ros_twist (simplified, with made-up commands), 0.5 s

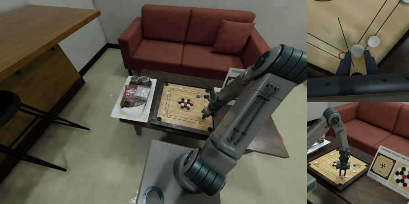R 454 -130 535, 0 0 -100, 60 -80 0, 27. Base. Camera -6 167 1265, 56 13 -82, 23 -97 0

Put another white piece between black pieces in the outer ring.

twist: {linear: {x: 0.105, y: 0.112, z: -0.004}, angular: {x: 0.00, y: -0.01, z: 0.54}}
gripper: {position: 0.022}
cmd_vel: {linear: {x: 0.000, y: 0.000}, angular: {z: 0.000}}
